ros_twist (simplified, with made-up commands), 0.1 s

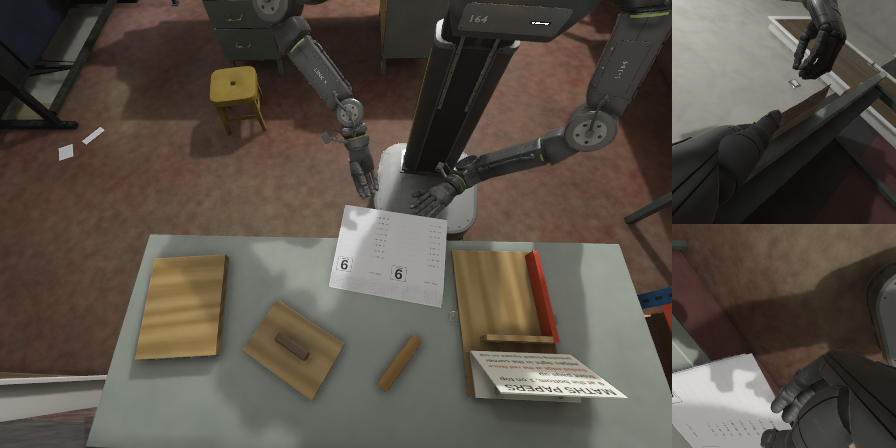R 382 -245 770, 90 42 -9, -10 -1 -100, 15, tips 12 26 105, 18 53 105, 3 53 106, -11 53 102, -23 55 92. L 352 -84 642, 60 -49 -63, -49 39 -78, 24, tips 47 -87 63, 22 -118 84, 3 -129 86, -15 -122 82, -33 -101 74. Base. Camera 795 -216 1484, -40 -11 -91, -18 98 -4

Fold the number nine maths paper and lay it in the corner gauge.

right_twist: {linear: {x: 0.008, y: 0.006, z: -0.010}, angular: {x: 0.00, y: 0.00, z: 0.00}}
right_gripper: {position: 0.015}
right_thumb: {thumb_x: 0.000, thumb_y: 0.000, thumb_z: 0.000}
right_index: {index_x: 0.000, index_y: 0.000, index_z: 0.000}
right_middle: {middle_x: 0.000, middle_y: 0.000, middle_z: 0.000}
right_ring: {ring_x: 0.000, ring_y: 0.000, ring_z: 0.000}
right_little: {little_x: 0.000, little_y: 0.000, little_z: 0.000}
left_twist: {linear: {x: 0.000, y: 0.003, z: 0.016}, angular: {x: 0.00, y: 0.00, z: 0.00}}
left_gripper: {position: 0.025}
left_thumb: {thumb_x: 0.000, thumb_y: 0.000, thumb_z: 0.000}
left_index: {index_x: 0.000, index_y: 0.000, index_z: 0.000}
left_middle: {middle_x: 0.000, middle_y: 0.000, middle_z: 0.000}
left_ring: {ring_x: 0.000, ring_y: 0.000, ring_z: 0.000}
left_little: {little_x: 0.000, little_y: 0.000, little_z: 0.000}
cmd_vel: {linear: {x: 0.000, y: 0.000}, angular: {z: 0.00}}
